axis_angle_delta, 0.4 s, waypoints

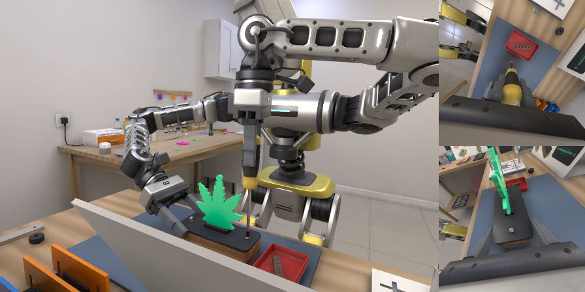R 433 -53 45, -4 87 -50, 100 5 0, 76. L 426 76 212, 0 1 -100, 97 25 1, 29. Base. Camera 839 275 314, -82 -54 -18, -55 83 3

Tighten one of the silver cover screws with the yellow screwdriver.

right position: 0.0 0.0 0.0; rotation: 0.29 0.12 0.95 0.3; gripper: 6.6
left position: 0.0 0.1 -0.3; rotation: -0.01 0.00 -1.00 55.4; gripper: 1.9
